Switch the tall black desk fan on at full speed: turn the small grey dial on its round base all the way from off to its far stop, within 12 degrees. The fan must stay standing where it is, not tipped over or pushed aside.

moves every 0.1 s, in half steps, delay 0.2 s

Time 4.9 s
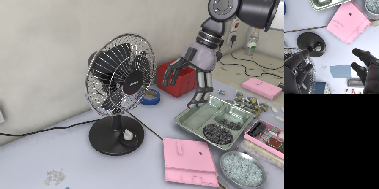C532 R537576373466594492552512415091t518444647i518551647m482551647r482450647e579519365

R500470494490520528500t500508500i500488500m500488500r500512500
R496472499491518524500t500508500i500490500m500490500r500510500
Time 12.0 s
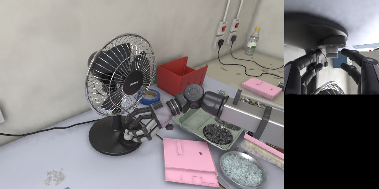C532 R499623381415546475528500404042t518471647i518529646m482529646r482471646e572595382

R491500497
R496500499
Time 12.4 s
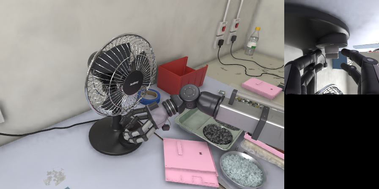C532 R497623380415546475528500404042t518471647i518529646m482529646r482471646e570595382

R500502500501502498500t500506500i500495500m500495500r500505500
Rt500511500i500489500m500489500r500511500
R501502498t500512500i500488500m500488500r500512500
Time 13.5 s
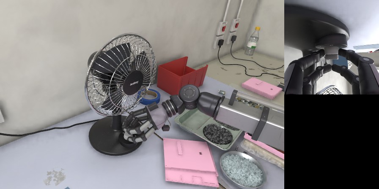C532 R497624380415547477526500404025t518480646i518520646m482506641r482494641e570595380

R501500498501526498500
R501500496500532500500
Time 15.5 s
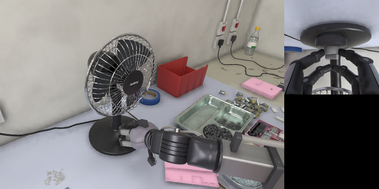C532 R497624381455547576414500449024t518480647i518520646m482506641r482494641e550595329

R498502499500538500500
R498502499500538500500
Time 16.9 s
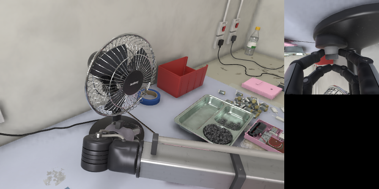C532 R498624381528547583405500532024t518480647i518520646m482506641r482494641e506595326

hold
Ri499482493
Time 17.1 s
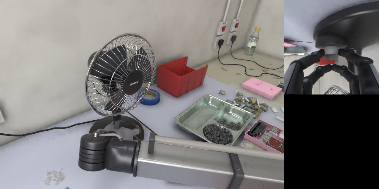C532 R498624381529547583406500533024t518480647i518520646m482506641r482494641e505595327

Rt500507497i500491497m500498499r500502499
Rt500499500i500500501m500501500r500499500
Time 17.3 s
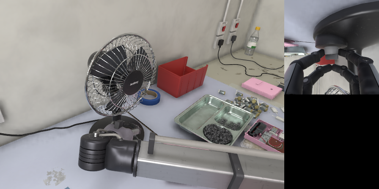C532 R498624381529547583406500533024t518480647i518520646m482506641r482494641e505595326

Ri500501500
Rt500498500i500501500m500502500r500498500
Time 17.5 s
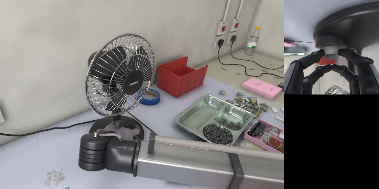C532 R498624381529547583406500533026t518479647i518521646m482507641r482493641e505595326

Rt500498500i500501499m500502500r500498500
Rt500497500i500502500m500503500r500497500
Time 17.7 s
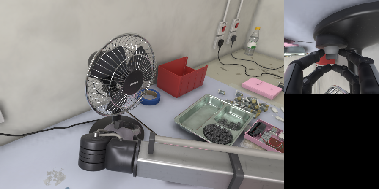C532 R498624381529547583406500533029t518478647i518523647m482508641r482492641e505595326

Rt500493500i500509500m500514503r500486503
Ri500508500m500516504r500484504
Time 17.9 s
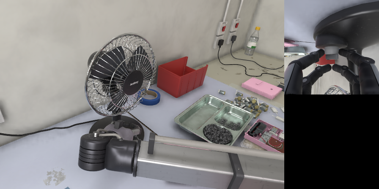C532 R498624381529547583406500534031t518477647i518523646m482509641r482491641e505595327

Ri500505500m500515504r500485504
Ri500501500m500510502r500490502
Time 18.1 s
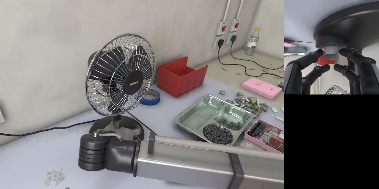C532 R498624381530547583406500534041t518472647i518529647m482518644r482482644e505595327

Ri500499500m500506501r500494501
Rm500503501r500497501
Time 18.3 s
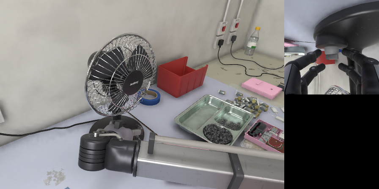C532 R498624381530547583406500534044t518471647i518530646m482525646r482474646e505595327

R499500497
R498500495
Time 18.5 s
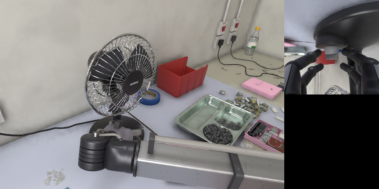C532 R498624381530547583406500534043t518471647i518530646m482528646r482472646e505595327

R496500488501496498500
R495498479503492499500m500501500r500499500
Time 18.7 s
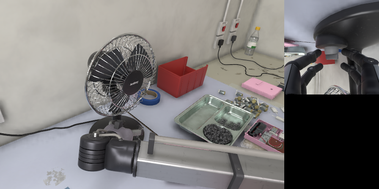C532 R498624380530547583406500534043t518471647i518529646m482529647r482471647e505595326

R494496470503490499500t500495500i500505500m500506500r500494500
R492494463504488499500t500489500i500511500m500512500r500488500
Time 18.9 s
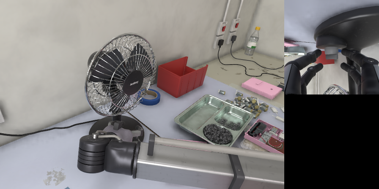C532 R497623378527547584405500531043t518471647i518529646m482529647r482471647e505595324

R491488454504486499500t500484500i500516500m500516500r500484500
R493484442507482498500i500514500m500514500r500486500
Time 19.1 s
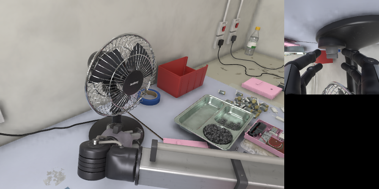C532 R496623375524545586404500527052t518466647i518533647m482533647r482467647e507595319

R497482437510480497500
R502480435511480498500m500504500r500496500
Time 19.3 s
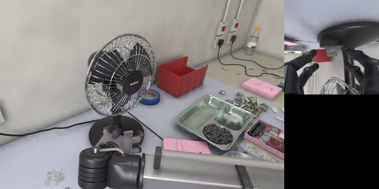C532 R496621369519543588402500521072t518456647i518543647m482543647r482457647e509595313

R508478437513480498500i500501500
R511476434513480498500
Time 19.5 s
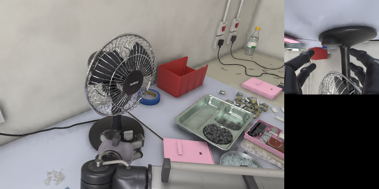C532 R496619362513540591401500514077t518454647i518547647m482547647r482453647e513595306

R515478441513482500500
R514480450513484500500
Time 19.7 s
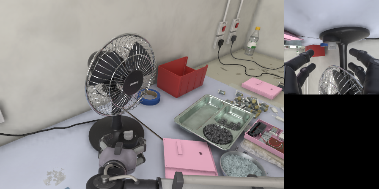C532 R497616355506535593400500506077t518454647i518547647m482547647r482453647e518595298

R513484464509488499500
R507490479506494500500
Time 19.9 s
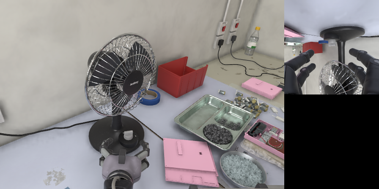C532 R498614349500531595400500500077t518454647i518547647m482547647r482453647e523595292

R504494489502496501500
hold
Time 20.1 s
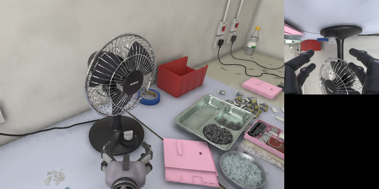C532 R499613347497529596400500497077t518454647i518547647m482547647r482453647e526595290

hold
hold
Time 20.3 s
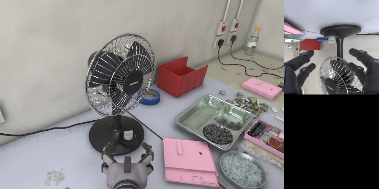C532 R499613346496529596400500496077t518454647i518547647m482547647r482453647e527595289

R500498500
hold
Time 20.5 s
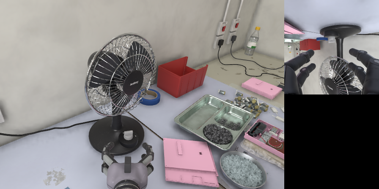C532 R499613346496529596400500496077t518454647i518547647m482547647r482453647e526595289

hold
hold
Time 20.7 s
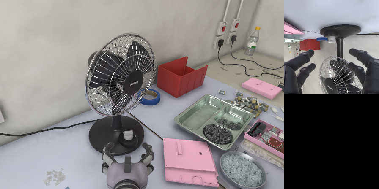C532 R499612346496529596400500496077t518454647i518547647m482547647r482453647e526595289

hold
hold
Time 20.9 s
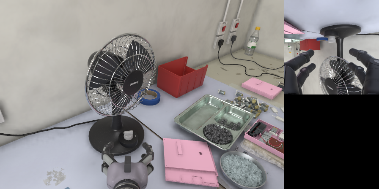C532 R499612346496529596400500496077t518454647i518547647m482547647r482453647e526595289

hold
hold
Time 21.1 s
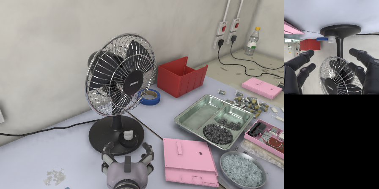C532 R499612346496529596400500496077t518454647i518547647m482547647r482453647e526595289

hold
hold
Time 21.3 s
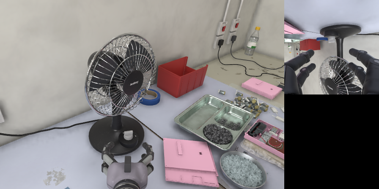C532 R499612346496529596400500496077t518454647i518547647m482547647r482453647e526595289

hold
hold
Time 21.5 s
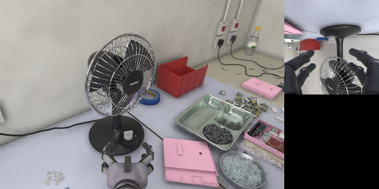C532 R499612346496529596400500496077t518454647i518547647m482547647r482453647e526595289

hold
hold
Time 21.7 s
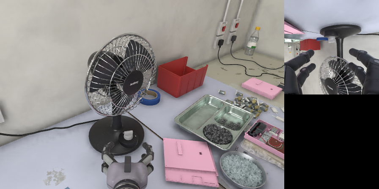C532 R499612346496529596400500496077t518454647i518547647m482547647r482453647e526595289

hold
hold
